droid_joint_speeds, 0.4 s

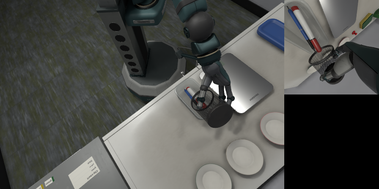R joints 58 24 98 9 -107, 378 -585 133, -11 -91 -39, 81 15 -57, 72, tips 15 2 126, 21 90 127, 5 90 126. Torso joints 469. Camera 301 -777 671, -25 36 -90, 97 16 -20

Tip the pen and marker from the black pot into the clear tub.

[-0.01, 0.02, -0.01, -0.12, 0.00, 0.40, 0.000, 0.000, 0.000, 0.000, 0.000, 0.000, 0.000, 0.000, 0.000, 0.000]
